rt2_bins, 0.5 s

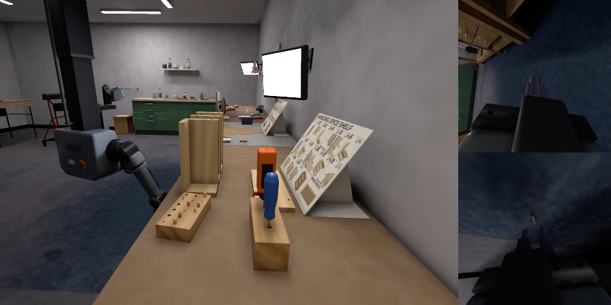R 95 -385 46, -21 -49 -85, 92 -39 0, 22. L 549 194 496, 74 -34 -58, -64 -12 -76, 0. Base. Camera -848 -1232 1227, 89 37 -28, 39 -92 2

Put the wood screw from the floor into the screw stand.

0 128 128 128 128 128 128 195 128 128 128 128 128 128 254 128 128 128
